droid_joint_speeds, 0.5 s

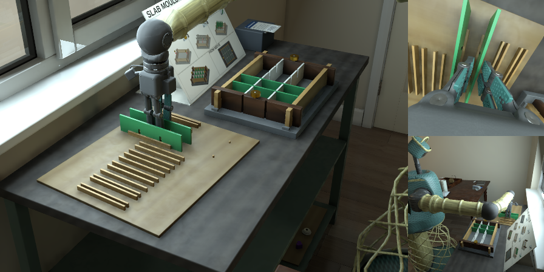R joints 88 28 82 86 89 81 -93, 829 -51 49, 0 0 -100, -49 -87 0, 20. Torso joints 589. Camera 633 1177 754, 5 -85 -52, -100 -6 0

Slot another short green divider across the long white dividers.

[0.00, 0.00, 0.00, 0.01, -0.01, -0.01, 0.01, 1.00, 0.000]
